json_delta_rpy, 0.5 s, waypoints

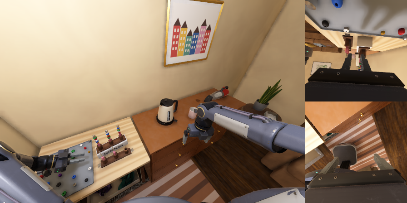R 364 -253 1063, 0 -1 -100, 0 -100 1, 110. L 387 421 906, 38 -77 -52, 90 44 0, 26. Base. Camera 59 -4 1567, 80 -4 -60, -5 -100 0

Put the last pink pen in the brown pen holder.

{"right": {"position": {"x": -0.1, "y": 0.1, "z": 0.1}}, "left": {"position": {"x": 37.6, "y": 102.7, "z": 22.0}, "rotation": {"roll": 31.5, "pitch": 14.6, "yaw": 6.9}}, "base": {"forward": 0.1, "left": -0.1, "turn_left": 0.0}}
